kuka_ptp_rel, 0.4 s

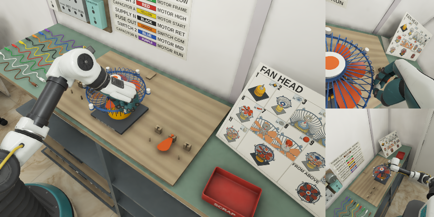R joints 5 41 109 11 -91 57, 433 -479 151, 0 0 -100, 64 -76 0, 5, tips 16 34 123, 24 54 124, 6 54 124, -10 40 62, -21 40 56. Torso joints 450. Base. Camera 18 -861 731, 60 35 -72, 52 -85 1

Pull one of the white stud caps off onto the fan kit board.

PTP_REL {A1 0.32, A2 0.45, A3 0.55, A4 0.48, A5 -0.78, A6 0.10}
GRIP(0.0)
SET_thumb({thumb_x 0.1, thumb_y 1.4, thumb_z -0.1})
SET_middle({middle_x -0.3, middle_y -1.1, middle_z -0.6})
SET_ring({ring_x 0.1, ring_y 0.0, ring_z -2.3})
SET_little({little_x -0.6, little_y -0.4, little_z -1.8})
